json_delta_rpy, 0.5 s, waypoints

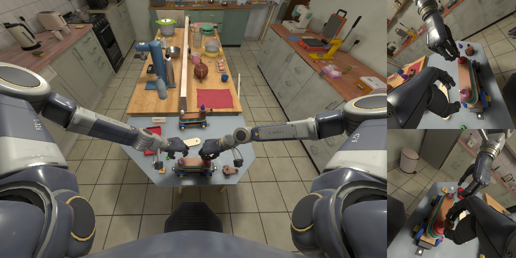R 368 -75 169, 0 5 -100, 6 100 5, 22, tips 15 26 124, 24 62 126, 7 64 126, -10 40 60, -21 39 54. L 376 73 176, 0 0 -100, -37 93 0, 37, tips 15 -20 124, 23 -73 125, 6 -73 125, -10 -40 66, -22 -39 59. Base. Head 0 54. Camera 106 -1 789, 58 0 -82, 0 -100 0

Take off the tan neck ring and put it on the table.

{"right": {"position": {"x": 13.7, "y": -13.8, "z": 41.2}, "rotation": {"roll": 0.0, "pitch": 0.1, "yaw": 0.0}, "grip": 0.07, "thumb": {"thumb_x": 2.0, "thumb_y": 14.9, "thumb_z": -4.0}, "index": {"index_x": -1.5, "index_y": -7.5, "index_z": -2.2}, "middle": {"middle_x": -1.0, "middle_y": -7.8, "middle_z": -2.9}, "ring": {"ring_x": -0.9, "ring_y": 1.7, "ring_z": -3.4}, "little": {"little_x": 0.0, "little_y": 1.0, "little_z": -2.0}}, "left": {"position": {"x": -7.3, "y": -11.0, "z": -47.0}, "rotation": {"roll": -0.2, "pitch": 0.0, "yaw": -0.1}, "thumb": {"thumb_x": -0.1, "thumb_y": -0.1, "thumb_z": 0.0}, "index": {"index_x": -0.1, "index_y": 0.6, "index_z": -0.1}, "middle": {"middle_x": 0.0, "middle_y": -0.2, "middle_z": 0.0}, "ring": {"ring_x": 0.0, "ring_y": 0.4, "ring_z": -0.5}, "little": {"little_x": 0.2, "little_y": 0.0, "little_z": 0.1}}, "base": {"forward": 0.1, "left": 0.0, "turn_left": 0.0}, "head": {"pan": -0.1, "tilt": -0.1}}
